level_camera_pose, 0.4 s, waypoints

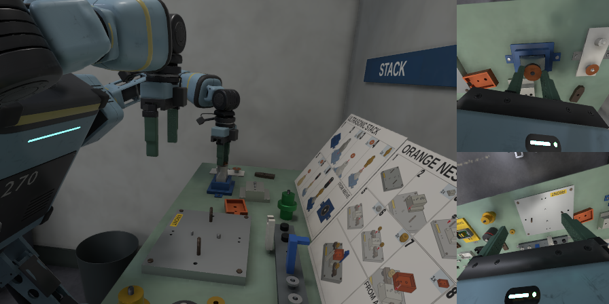R -126 141 591, 0 100 0, 12 0 99, 110. L -5 289 986, -1 100 -1, 39 1 92, 34. Base. Camera 393, 1 25 97, 100 -5 0
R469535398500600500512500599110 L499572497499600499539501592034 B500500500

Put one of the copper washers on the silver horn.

L499573497499600499539501592000
